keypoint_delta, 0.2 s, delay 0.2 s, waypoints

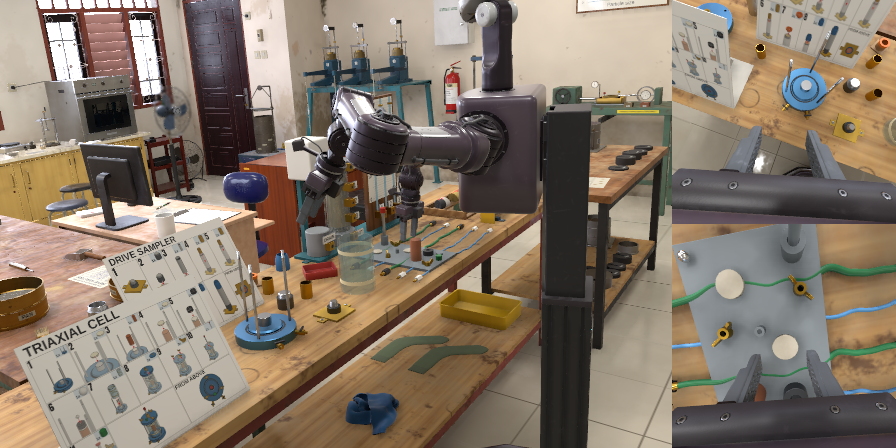R 207 686 2105, -9 99 8, 68 1 73, 50. L -97 384 1387, -46 87 19, 38 0 93, 50. Base. Camera 759, -2 28 96, 100 8 0

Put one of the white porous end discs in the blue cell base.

R500504501501500501501499501 L500500499 B501500500
